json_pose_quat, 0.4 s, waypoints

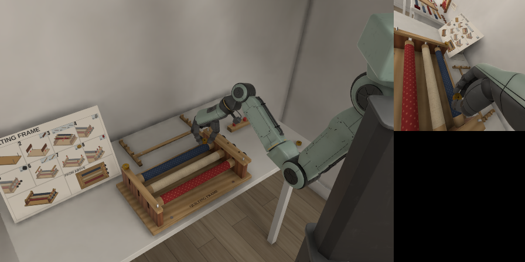R 430 412 973, 0 2 -100, 7 100 2, 16, tips 20 37 149, 31 72 150, 8 73 150, -13 52 67. Base. Camera -624 397 1871, 77 4 -63, 8 -100 4
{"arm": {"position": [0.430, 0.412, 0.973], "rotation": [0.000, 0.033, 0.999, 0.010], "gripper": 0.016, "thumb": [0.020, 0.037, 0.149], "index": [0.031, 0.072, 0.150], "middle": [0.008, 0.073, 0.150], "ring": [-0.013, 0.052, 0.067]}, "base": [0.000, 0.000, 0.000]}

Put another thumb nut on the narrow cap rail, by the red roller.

{"arm": {"rotation": [-0.001, 0.033, 0.999, 0.011], "gripper": 0.001, "thumb": [0.022, 0.057, 0.143], "index": [0.029, 0.063, 0.147], "middle": [0.008, 0.062, 0.145], "ring": [-0.013, 0.051, 0.067]}, "base": [-0.025, 0.000, 0.000]}
